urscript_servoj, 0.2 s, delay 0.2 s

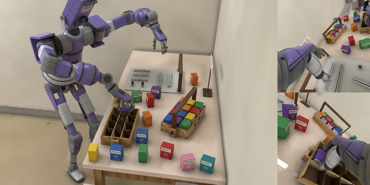R joints 128 29 -120 96 72 -36 45, 571 -35 73, -2 -1 -100, 82 57 -2, 40, tips 15 18 124, 24 73 125, 6 73 125, -10 43 56. L joints 96 99 -53 114 94 -69 11, 419 423 248, 0 -1 -100, -99 11 0, 74, tips 15 -2 125, 24 -91 126, 6 -91 125, -10 -40 66. Torso joints 434. Base. Camera 1619 -986 1064, -60 60 -53, 71 70 0
servoj([2.2335, 0.5103, -2.0953, 1.6684, 1.2615, -0.6226, 0.7848]) # right
rq_move(148) # right
set_thumb([0.015, 0.018, 0.124]) # right
set_index([0.024, 0.073, 0.125]) # right
set_middle([0.006, 0.073, 0.125]) # right
set_ring([-0.010, 0.043, 0.056]) # right
servoj([1.6808, 1.7305, -0.9247, 1.9864, 1.6353, -1.2010, 0.1977]) # left
rq_move(58) # left
set_thumb([0.015, -0.002, 0.125]) # left
set_index([0.024, -0.091, 0.126]) # left
set_middle([0.006, -0.091, 0.125]) # left
set_ring([-0.010, -0.040, 0.066]) # left
set_torso([0.434])
set_base([0.000, 0.000, 0.0000])

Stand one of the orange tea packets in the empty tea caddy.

servoj([2.3568, 0.5966, -2.1049, 1.7842, 1.3306, -0.6695, 0.7726]) # right
rq_move(57) # right
set_thumb([0.015, 0.001, 0.124]) # right
set_index([0.024, 0.091, 0.125]) # right
set_middle([0.006, 0.092, 0.125]) # right
set_ring([-0.010, 0.040, 0.064]) # right
servoj([1.6907, 1.4598, -0.8461, 1.6549, 1.3493, -1.3606, 0.3334]) # left
rq_move(57) # left
set_thumb([0.015, -0.002, 0.124]) # left
set_ring([-0.010, -0.040, 0.065]) # left
set_torso([0.433])
